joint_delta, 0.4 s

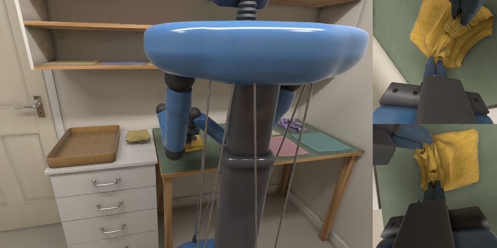R joints -56 13 106 -20 -99 34, 412 141 72, 45 7 -89, 26 -97 6, 5. L joints 11 7 110 35 -104 -146, 511 175 71, 25 -52 -81, -46 68 -58, 6. Torso joints 633. Base. Camera -725 264 620, 93 -9 -36, -9 -100 2

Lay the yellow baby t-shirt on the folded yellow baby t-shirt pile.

R497520450517498516495 L536503450541501488501 B500500500
